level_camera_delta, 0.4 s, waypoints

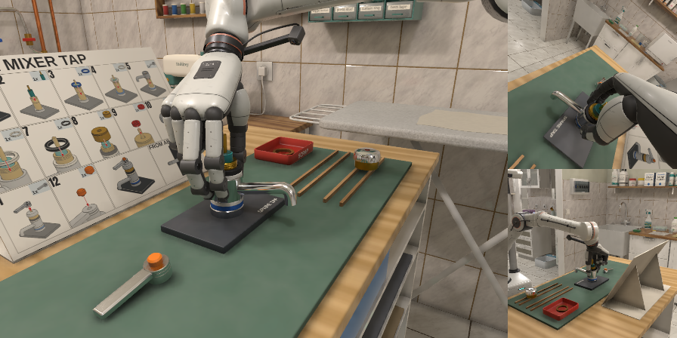R -48 217 538, 6 100 -3, -37 0 -93, 56, tips 21 28 177, 34 105 179, 9 105 178, -14 58 91, -31 57 81. Camera 296, -1 35 94, 100 2 0

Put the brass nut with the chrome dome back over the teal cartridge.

R500495500500500500505t500496500i500504500m500504500r500500502l500499503
